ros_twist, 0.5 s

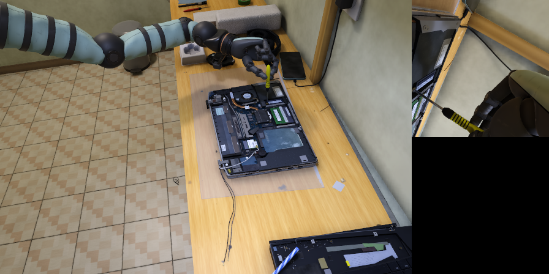R 710 -1 120, 19 -97 -18, 98 20 -2, 4, tips 14 36 124, 21 55 125, 5 54 125, -12 43 56, -28 40 51. Base. Camera 495 -667 610, 2 69 -73, 99 -12 -8

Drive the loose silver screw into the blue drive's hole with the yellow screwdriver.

twist: {linear: {x: 0.004, y: -0.004, z: 0.015}, angular: {x: 0.00, y: 0.00, z: 0.37}}
gripper: {position: 0.000}
thumb: {thumb_x: 0.000, thumb_y: 0.000, thumb_z: 0.000}
index: {index_x: 0.000, index_y: 0.000, index_z: 0.000}
middle: {middle_x: 0.000, middle_y: 0.000, middle_z: 0.000}
ring: {ring_x: 0.000, ring_y: 0.000, ring_z: 0.000}
little: {little_x: 0.000, little_y: 0.000, little_z: 0.000}
cmd_vel: {linear: {x: 0.000, y: 0.000}, angular: {z: 0.000}}
